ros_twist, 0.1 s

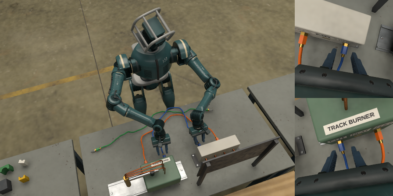R 628 -132 953, 43 -4 -90, -7 -100 0, 42. L 632 119 947, 42 1 -91, 4 -100 1, 42. Base. Camera 1153 -320 2363, -55 13 -82, 30 95 -5

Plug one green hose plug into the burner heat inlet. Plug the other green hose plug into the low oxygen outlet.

right_twist: {linear: {x: -0.083, y: -0.169, z: 0.018}, angular: {x: 0.01, y: -0.02, z: -0.70}}
right_gripper: {position: 0.042}
left_twist: {linear: {x: -0.112, y: 0.068, z: 0.031}, angular: {x: 0.00, y: 0.00, z: 0.47}}
left_gripper: {position: 0.042}
cmd_vel: {linear: {x: 0.000, y: 0.000}, angular: {z: 0.00}}
